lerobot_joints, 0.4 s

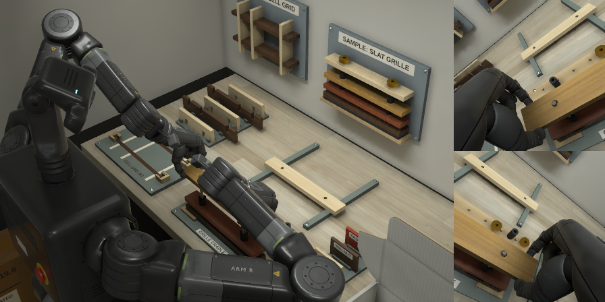R joints 79 45 -73 137 51 -96 84, 382 -119 991, 0 5 -100, 100 2 0, 22, tips 15 21 124, 15 71 125, 7 45 62, -10 43 56, -22 42 51. L joints 126 41 -125 138 59 -67 106, 380 130 992, 0 -5 -100, -100 -1 0, 22, tips 16 -21 124, 16 -71 125, 6 -45 63, -10 -42 56, -22 -42 51. Torso joints 298. Base. Camera -300 -1000 2040, 46 65 -61, 79 -61 -6
{"right_j1.pos": 78.5, "right_j2.pos": 45.4, "right_j3.pos": -73.5, "right_j4.pos": 137.2, "right_j5.pos": 51.3, "right_j6.pos": -96.5, "right_j7.pos": 84.3, "right_grip.pos": 23, "right_thumb_x.pos": 15.1, "right_thumb_y.pos": 21.2, "right_thumb_z.pos": 124.1, "right_index_x.pos": 14.9, "right_index_y.pos": 71.0, "right_index_z.pos": 125.3, "right_middle_x.pos": 6.6, "right_middle_y.pos": 45.4, "right_middle_z.pos": 62.4, "right_ring_x.pos": -10.5, "right_ring_y.pos": 43.0, "right_ring_z.pos": 55.7, "right_little_x.pos": -22.2, "right_little_y.pos": 42.2, "right_little_z.pos": 50.7, "left_j1.pos": 125.8, "left_j2.pos": 41.4, "left_j3.pos": -124.5, "left_j4.pos": 138.2, "left_j5.pos": 58.8, "left_j6.pos": -66.6, "left_j7.pos": 106.0, "left_grip.pos": 23, "left_thumb_x.pos": 15.8, "left_thumb_y.pos": -21.1, "left_thumb_z.pos": 124.1, "left_index_x.pos": 15.5, "left_index_y.pos": -70.9, "left_index_z.pos": 125.3, "left_middle_x.pos": 6.4, "left_middle_y.pos": -44.9, "left_middle_z.pos": 62.6, "left_ring_x.pos": -10.0, "left_ring_y.pos": -42.0, "left_ring_z.pos": 56.1, "left_little_x.pos": -22.0, "left_little_y.pos": -41.6, "left_little_z.pos": 50.8, "t1.pos": 298.4, "forward.pos": 0.0, "left.pos": 0.0, "turn_left.pos": 0.0}

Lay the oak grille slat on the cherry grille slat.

{"right_j1.pos": 78.1, "right_j2.pos": 45.5, "right_j3.pos": -73.7, "right_j4.pos": 137.2, "right_j5.pos": 50.6, "right_j6.pos": -96.2, "right_j7.pos": 84.3, "right_grip.pos": 7, "right_thumb_x.pos": 15.2, "right_thumb_y.pos": 35.2, "right_thumb_z.pos": 121.2, "right_index_x.pos": 16.9, "right_index_y.pos": 56.8, "right_index_z.pos": 122.3, "right_middle_x.pos": 6.6, "right_middle_y.pos": 44.6, "right_middle_z.pos": 63.0, "right_ring_x.pos": -10.2, "right_ring_y.pos": 42.4, "right_ring_z.pos": 56.0, "right_little_x.pos": -21.7, "right_little_y.pos": 42.2, "right_little_z.pos": 50.6, "left_j1.pos": 125.3, "left_j2.pos": 41.5, "left_j3.pos": -124.9, "left_j4.pos": 138.3, "left_j5.pos": 57.8, "left_j6.pos": -66.6, "left_j7.pos": 106.6, "left_grip.pos": 7, "left_thumb_x.pos": 16.4, "left_thumb_y.pos": -35.7, "left_thumb_z.pos": 121.1, "left_index_x.pos": 16.9, "left_index_y.pos": -57.0, "left_index_z.pos": 122.2, "left_middle_x.pos": 6.4, "left_middle_y.pos": -45.0, "left_middle_z.pos": 62.6, "left_ring_x.pos": -10.5, "left_ring_y.pos": -41.5, "left_ring_z.pos": 56.7, "left_little_x.pos": -21.7, "left_little_y.pos": -41.5, "left_little_z.pos": 50.7, "t1.pos": 298.3, "forward.pos": -0.1, "left.pos": 0.0, "turn_left.pos": 0.0}
